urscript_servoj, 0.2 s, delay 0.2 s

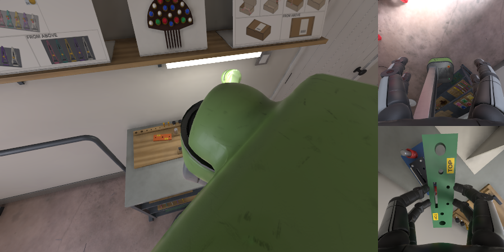R joints 77 14 52 42 126 141 -39, 192 -696 1023, 0 1 -100, 4 100 1, 43, tips 18 -28 146, 18 31 146, -18 31 146, -18 -28 146. L joints 95 -29 91 52 65 -154 145, 47 569 1060, 0 0 -100, 100 -9 0, 126, tips 18 74 147, 18 -74 147, -18 -74 147, -18 74 147. Torso joints 822. Base. Head -60 52. Camera 69 -69 1662, 31 -54 -79, -87 -50 0
servoj([1.3511, 0.2503, 0.9148, 0.7331, 2.1909, 2.4549, -0.6889]) # right
rq_move(167) # right
set_thumb([0.018, -0.028, 0.146]) # right
set_index([0.018, 0.031, 0.146]) # right
set_middle([-0.018, 0.031, 0.146]) # right
set_ring([-0.018, -0.028, 0.146]) # right
servoj([1.6582, -0.5053, 1.5948, 0.9141, 1.1370, -2.6904, 2.5315]) # left
rq_move(0) # left
set_thumb([0.018, 0.074, 0.147]) # left
set_index([0.018, -0.074, 0.147]) # left
set_middle([-0.018, -0.074, 0.147]) # left
set_ring([-0.018, 0.074, 0.147]) # left
set_torso([0.822])
set_base([0.000, 0.000, 0.0000])
set_head([-1.0486, 0.9012])

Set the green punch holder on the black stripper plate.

servoj([1.3886, 0.4549, 0.7646, 0.5458, 2.3646, 2.1988, -0.8626]) # right
rq_move(198) # right
set_thumb([0.018, -0.003, 0.136]) # right
set_index([0.018, -0.008, 0.130]) # right
set_middle([-0.018, -0.008, 0.130]) # right
set_ring([-0.018, 0.010, 0.130]) # right
servoj([1.6584, -0.4948, 1.5789, 0.9246, 1.1497, -2.7050, 2.5440]) # left
set_base([0.000, 0.000, -0.0005])
set_head([-1.0506, 0.9010])
